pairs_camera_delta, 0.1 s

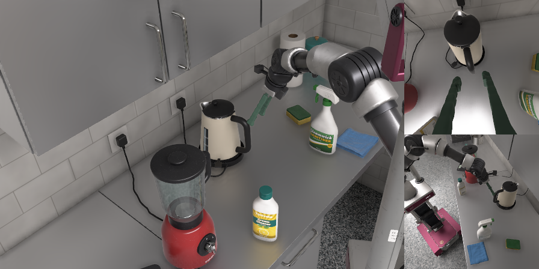R 187 -63 1505, -25 59 77, 61 -52 60, 53. Camera 1123, -8 -79 -61

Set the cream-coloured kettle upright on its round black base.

done
